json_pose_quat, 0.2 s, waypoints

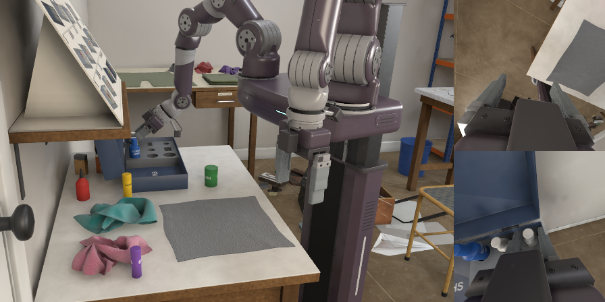R 328 -558 60, 71 -28 -65, -37 -93 0, 36. L 269 302 222, 0 0 -100, 1 -100 0, 94. Base. Camera 772 907 574, -46 -82 -35, -88 48 3
{"right": {"position": [0.328, -0.558, 0.060], "rotation": [0.080, 0.893, -0.169, 0.410], "gripper": 0.036}, "left": {"position": [0.269, 0.302, 0.222], "rotation": [0.000, -1.000, -0.004, -0.002], "gripper": 0.094}, "base": [0.000, 0.000, 0.000]}

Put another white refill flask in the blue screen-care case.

{"right": {"position": [0.328, -0.558, 0.059], "gripper": 0.042}}
